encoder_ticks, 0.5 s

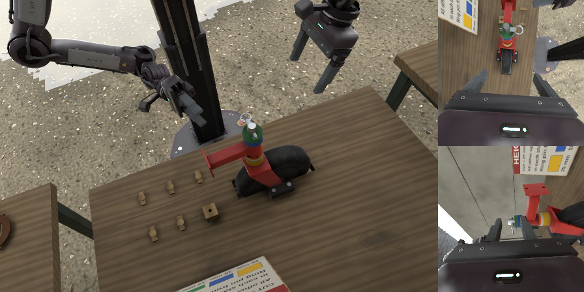R joints 0 42 -84 104 68 7 -63, 376 -84 1019, 95 30 1, 0 1 -100, 40. L joints 106 53 -112 108 -62 18 54, 464 161 1130, -2 -34 -94, -100 6 0, 100. Torso joints 910. Base. Camera 858 -140 1614, -53 10 -84, 38 92 -13
2047,2522,1097,3236,2826,2127,1330,40,3250,2652,770,3277,1346,2253,2660,100,910,0,0,2048

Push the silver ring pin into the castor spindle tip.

done
